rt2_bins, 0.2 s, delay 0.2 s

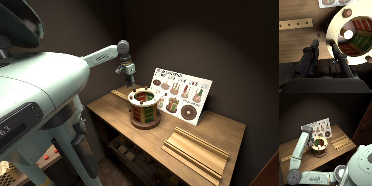R 644 -148 242, 6 -7 -100, -60 -80 2, 36. Base. Camera -72 -377 631, 83 21 -52, 20 -98 -7

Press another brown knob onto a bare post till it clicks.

0 131 138 103 123 119 114 179 128 128 128
